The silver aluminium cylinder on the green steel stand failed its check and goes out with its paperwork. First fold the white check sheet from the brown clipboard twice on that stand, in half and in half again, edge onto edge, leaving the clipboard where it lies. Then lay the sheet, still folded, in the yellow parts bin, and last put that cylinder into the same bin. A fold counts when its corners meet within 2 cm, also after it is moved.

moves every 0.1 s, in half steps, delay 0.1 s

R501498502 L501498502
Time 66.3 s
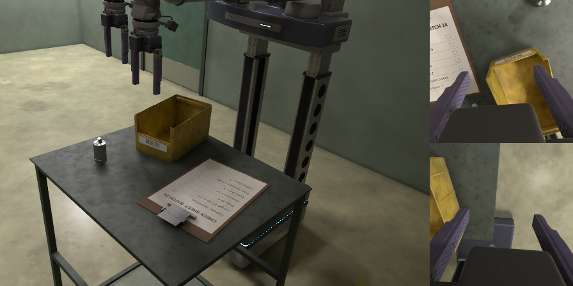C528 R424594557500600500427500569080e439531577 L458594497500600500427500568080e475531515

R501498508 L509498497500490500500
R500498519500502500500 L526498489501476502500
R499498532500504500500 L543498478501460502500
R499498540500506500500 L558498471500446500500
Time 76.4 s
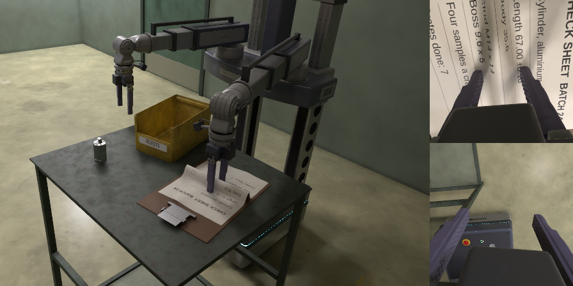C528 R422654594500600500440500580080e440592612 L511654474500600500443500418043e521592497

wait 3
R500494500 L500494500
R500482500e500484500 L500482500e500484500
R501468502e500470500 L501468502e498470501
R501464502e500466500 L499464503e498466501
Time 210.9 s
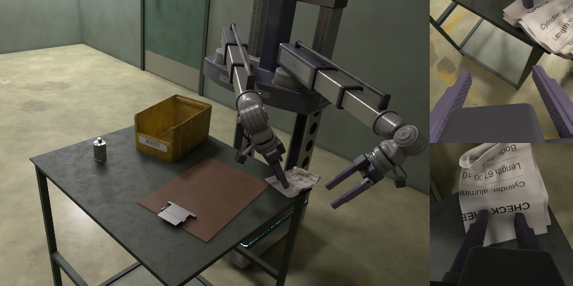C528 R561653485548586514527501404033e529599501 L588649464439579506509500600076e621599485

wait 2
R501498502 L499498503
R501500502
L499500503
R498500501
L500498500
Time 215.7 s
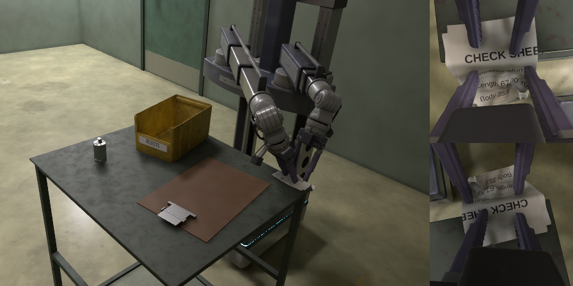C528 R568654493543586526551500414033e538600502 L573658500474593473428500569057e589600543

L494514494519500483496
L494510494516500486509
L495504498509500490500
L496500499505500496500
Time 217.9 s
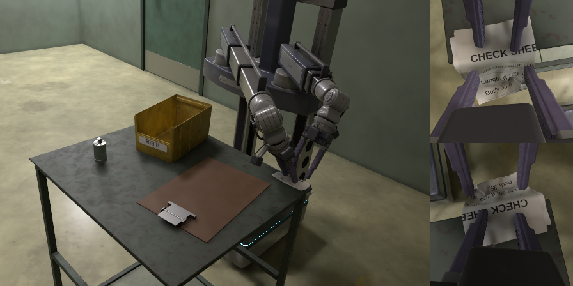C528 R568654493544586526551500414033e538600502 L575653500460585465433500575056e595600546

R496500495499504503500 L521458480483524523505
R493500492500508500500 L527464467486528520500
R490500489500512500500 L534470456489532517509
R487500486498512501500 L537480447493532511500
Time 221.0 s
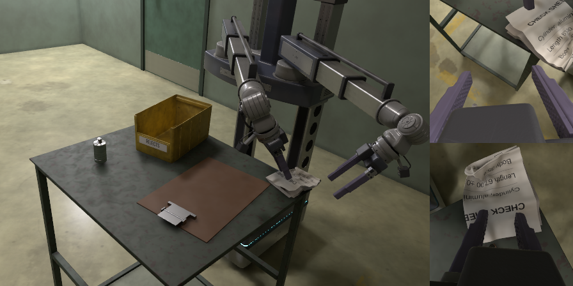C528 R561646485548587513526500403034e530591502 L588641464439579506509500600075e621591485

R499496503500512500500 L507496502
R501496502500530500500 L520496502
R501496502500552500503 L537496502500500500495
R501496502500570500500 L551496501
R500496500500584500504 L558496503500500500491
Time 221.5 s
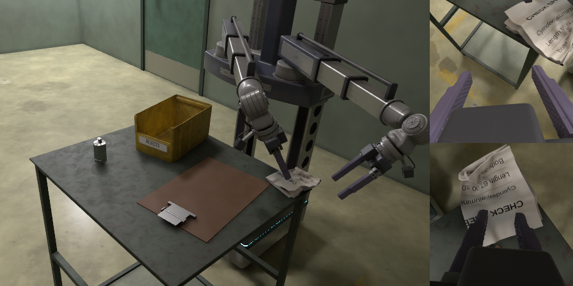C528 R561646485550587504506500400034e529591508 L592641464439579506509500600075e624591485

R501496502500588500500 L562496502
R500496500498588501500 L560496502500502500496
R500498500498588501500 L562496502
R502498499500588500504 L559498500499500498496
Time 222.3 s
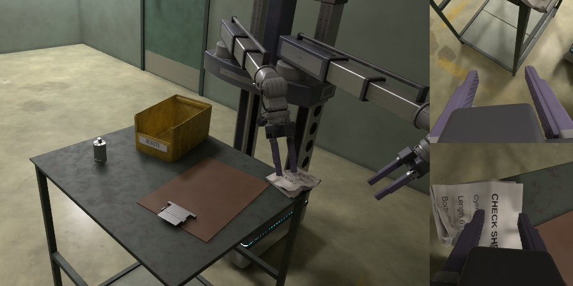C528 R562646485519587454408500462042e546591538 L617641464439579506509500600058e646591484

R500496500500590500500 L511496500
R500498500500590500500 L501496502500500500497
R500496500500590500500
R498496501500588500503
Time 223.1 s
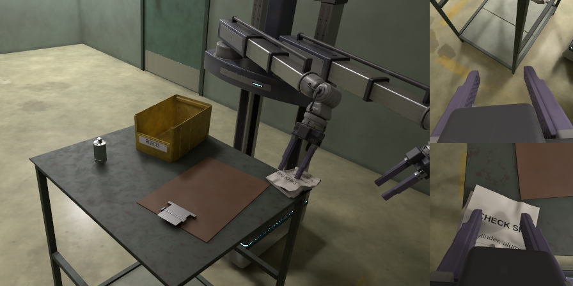C528 R563646484462587467434499575048e578591529 L621641464439579506509500600055e649591484

hold
hold
R499496503499500498500
hold
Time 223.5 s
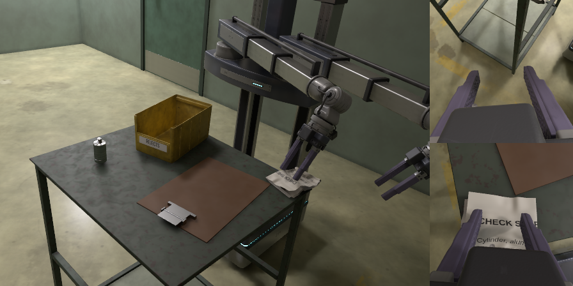C528 R563645484456586475450499587048e581591524 L621641464439579506509500600055e649591484

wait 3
R498496501
hold
hold
R498502501 L498500501
R498514501e501518497 L498512501e502518499
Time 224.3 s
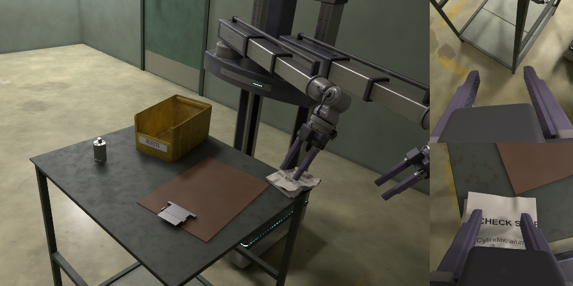C528 R563646484457587475450500587048e581591524 L621641464439579506509500600055e649591484

R498528501e502532499 L498528501e502532499
R501536502e504540499 L499536503e502540499
R501532502e504536499 L501532502e502536499
R498516501e502520499 L500516500e502520499
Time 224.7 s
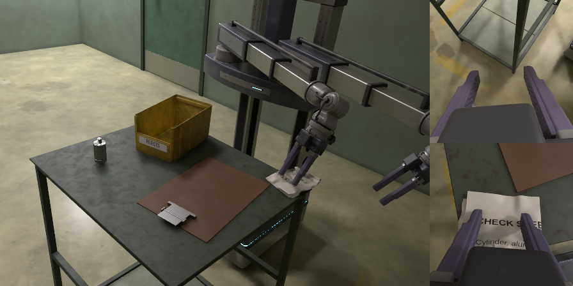C528 R563651484457587475450500587048e581596524 L621646464439579506509500600055e649596484

R498502501 L498502501
hold
hold
hold
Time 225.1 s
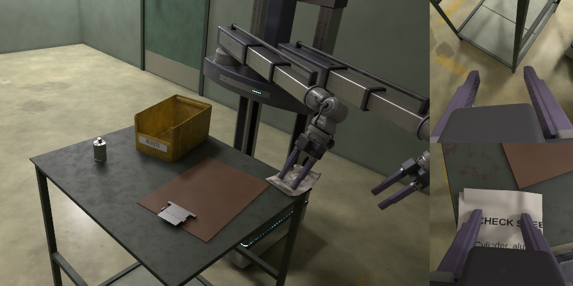C528 R563654484457587475450500587047e581599524 L621649464439579506509500600055e649599484

hold
R498498501 L500498500
R498500501 L500500500
R498502501
L499498503
hold
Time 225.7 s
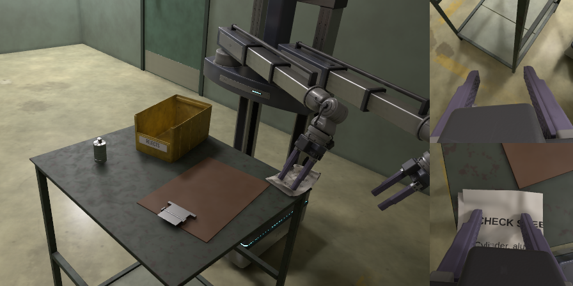C528 R563654484457587475450500586047e581600524 L621649464439579506509500600055e649600484

L498496501
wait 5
L500498500
R498500501
L498498501
L498498501
hold
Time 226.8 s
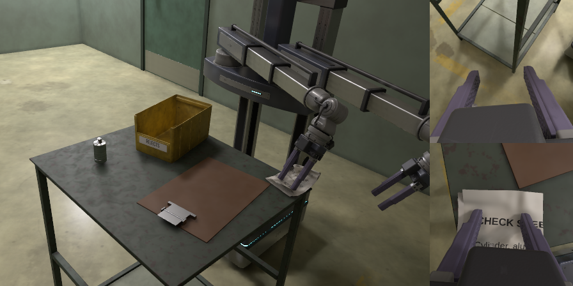C528 R563654484457587475450500586047e581600524 L621649464439579506509500600055e649600484

hold
R506500500500492500500
R514500497500482500500
R521500495500470500500
R523500494499464498500
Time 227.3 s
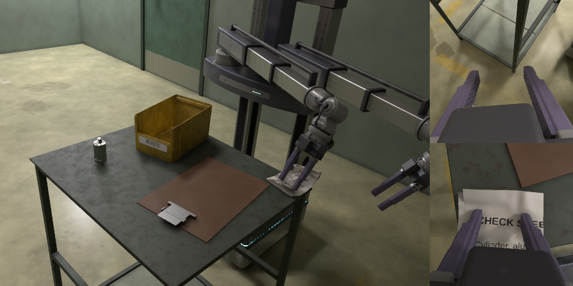C528 R564654484458586472445500584047e582600525 L621650464439579506509500600055e649600484

R520500495501460497500
R516500497502460499500
R509500495500460500500
R506500494499460498500
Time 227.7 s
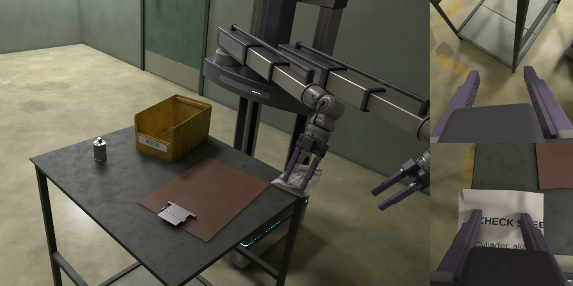C528 R568654483466586463425499566047e580600530 L621649464439579506509500600055e649600484

R504500492499458498500
R502500493502458499500 L496498499
R500500489500458500500 L487498498500504500500
R500500489499460498500 L476500498500508500500
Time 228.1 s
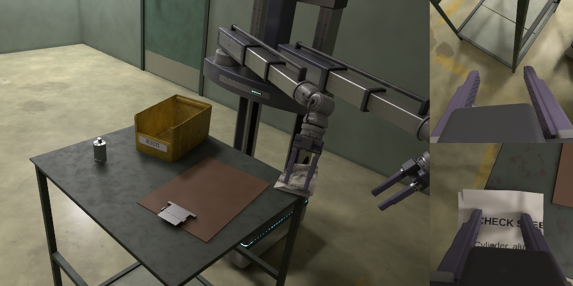C528 R569654482479586455409500542047e574600534 L621649464439579506509500600055e649600484

R500500487502460499500 L467500497499512498500
R497500486502460499500 L461500497499512498500
R497500486502460499500 L454500497499514498500
R497500486502458499500 L453502498499516496500
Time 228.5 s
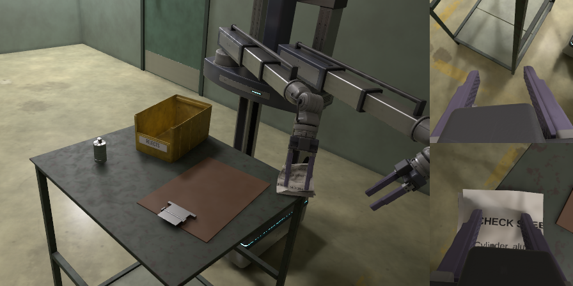C528 R569654480492586450401500515047e567600535 L615650464440579510516500599055e644600481

R497500486502458499500 L450502496501518496500
R497500484500460500500 L446502496501518496500
R497500486500460500500 L443502495499518498500
R497500486502460499500 L443502495499520498500
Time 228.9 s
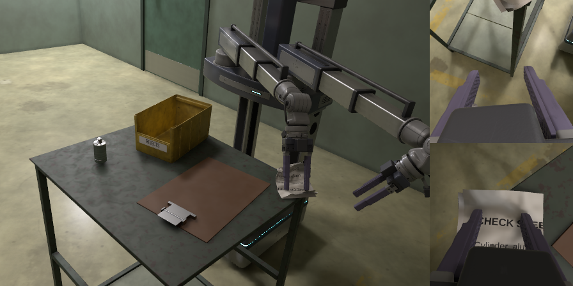C528 R569654477507586450401500487047e559600533 L605650463443580517528499596055e633600476

R498500488502460499500 L444500496499520498500
R496500489500460500500 L446502496499518498500
R496500489500458500500 L447502495499518498500
R499500490500458500500 L450502496499516498500
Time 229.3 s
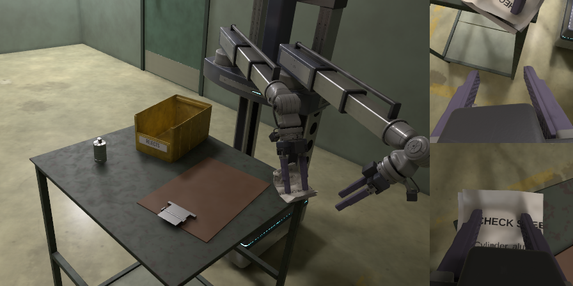C528 R569654475520586454408500460047e552600529 L593651462447581524541499591055e621600472

R497500491500460500500 L454500497497514499500
R499500492500460500500 L459500497497514499500
R497500492500466500500 L465500497499512498500
R497500492500474500500 L472500499499510498500
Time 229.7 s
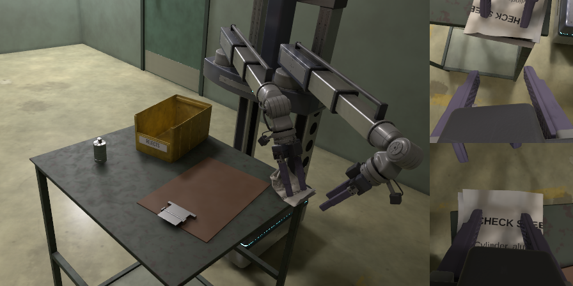C528 R569654474532586461423500436047e545600523 L584652461451582529551500586055e611600468

R499500496500486500500 L485498499
hold
R497500499501498502500
hold
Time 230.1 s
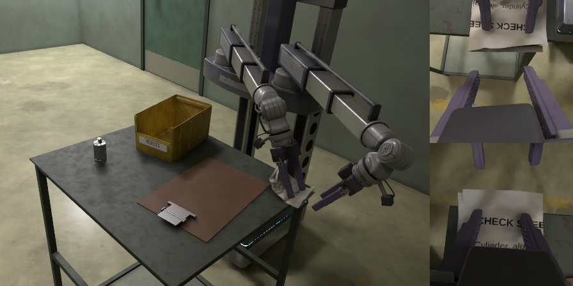C528 R569654473537586465431500427047e543600520 L580652461453583531555500584055e607600467

hold
L499494503501492502504
L497488503504484505511
L495482504506474511500
L493476505507470514517
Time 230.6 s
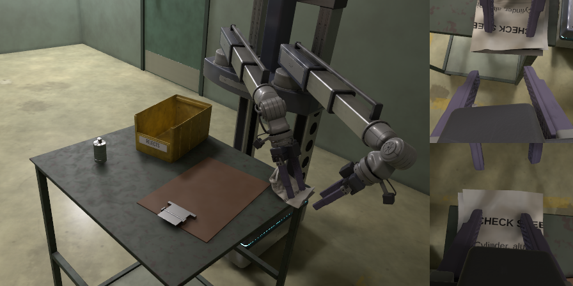C528 R569654473537586465432500427047e543600519 L580651462448581529548500587059e608600468

L491472510508466516500
L485476512505470515500
L477488519502486506500
L473502524499504496500
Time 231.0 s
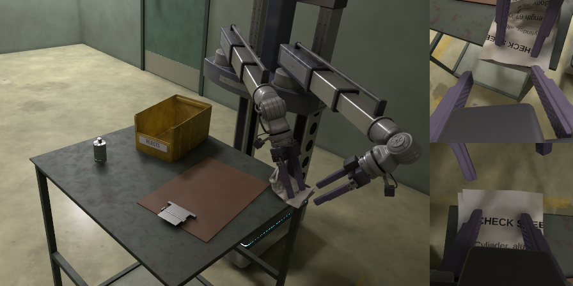C528 R569654473537586465432500427047e543600519 L578646464435574519529500596072e614600475

L477512519497520491500
L487518511495530487500
L491520505493534486500
L494522506492534484500
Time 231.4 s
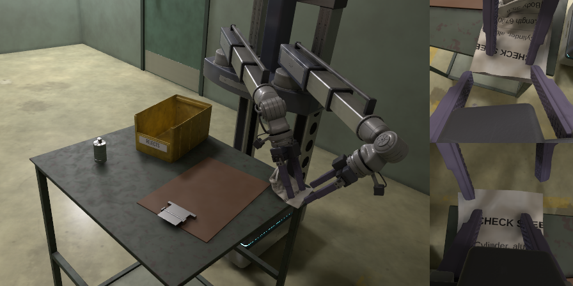C528 R569654473537586465432500427047e543600519 L574649467444578527543500590072e607600476

L493524505490532482500
L495524504487530481500
L495528504484526478500
L497530503481522475500
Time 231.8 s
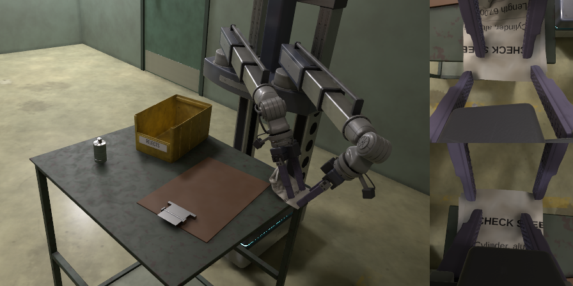C528 R569654473537586465432500427047e543600519 L573654468461587531562500579072e597600473

L496528501477514472500
L498526501476506473500
L498518501477502476500
L498512501483500483500
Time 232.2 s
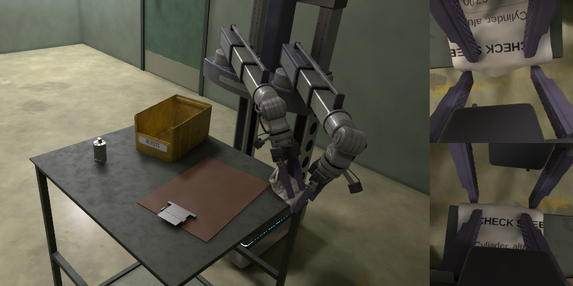C528 R569654473537586465432500427047e543600519 L573660468480596519568500573072e587600480

L498504501490500491500
hold
hold
hold
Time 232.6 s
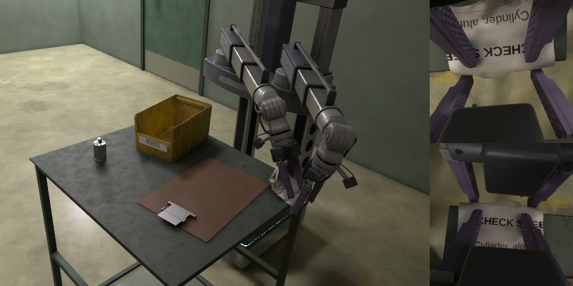C528 R569654473537586465432500427047e543600519 L573662468486598513569500573072e582600485

L496498501499500496500
L495500504496500495500
L493500505496500495500
L497498503497498499503
L509496495501498502500
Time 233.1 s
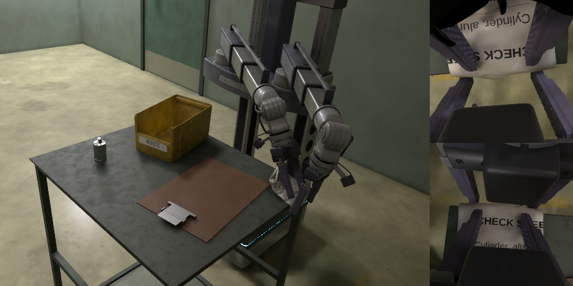C528 R569654473537586465432500427047e543600519 L572662469488599511569500573072e580600487

L523494486506496506506
L538490480510492511500
L548488479513488514500
L552484484515484518500
